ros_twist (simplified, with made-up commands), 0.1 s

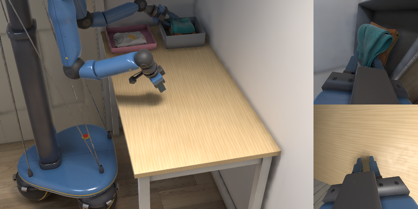R 448 -279 81, 37 33 -87, 31 -93 -22, 23. L 655 321 99, 86 1 -51, -51 0 -86, 42. Base. Camera 138 -1741 1093, 16 79 -60, 98 -20 0

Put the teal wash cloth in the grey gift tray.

right_twist: {linear: {x: 0.000, y: 0.000, z: 0.000}, angular: {x: 0.00, y: 0.00, z: 0.00}}
right_gripper: {position: 0.023}
left_twist: {linear: {x: -0.032, y: -0.003, z: 0.014}, angular: {x: -0.05, y: 0.21, z: 0.00}}
left_gripper: {position: 0.042}
cmd_vel: {linear: {x: 0.000, y: 0.000}, angular: {z: 0.00}}
